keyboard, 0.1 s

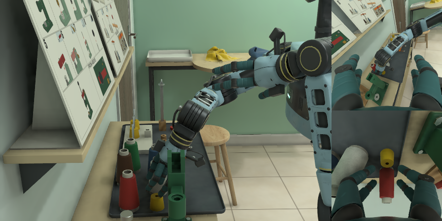R -38 543 954, -47 88 -1, 2 0 -100, 46, tips 18 -31 131, 19 31 131, -19 31 131, -19 -31 131. L 168 238 865, -50 42 76, 86 29 41, 112, tips 19 66 131, 19 -66 131, -19 -66 131, -19 66 131. Base. Camera 621, -1 33 94, 100 2 0

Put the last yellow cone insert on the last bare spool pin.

R> a2 f5
